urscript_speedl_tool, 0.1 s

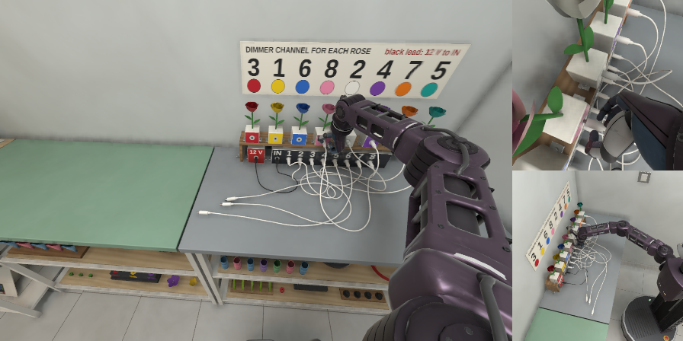R 243 427 591, -53 71 47, 76 64 -11, 10, tips 14 24 91, 15 55 92, 6 36 62, -8 34 55, -18 33 49. Base. Camera 544, 0 68 73, 100 0 0

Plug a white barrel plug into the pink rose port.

speedl(in_tool([-0.021, 0.015, 0.005, -0.02, 0.18, 0.08]), a=5)
rq_move(224)
set_thumb([0.000, 0.000, 0.000])
set_index([0.000, 0.000, 0.000])
set_middle([0.000, 0.000, 0.000])
set_ring([0.000, 0.000, 0.000])
set_little([0.000, 0.000, 0.000])
set_base([0.000, 0.000, 0.00])
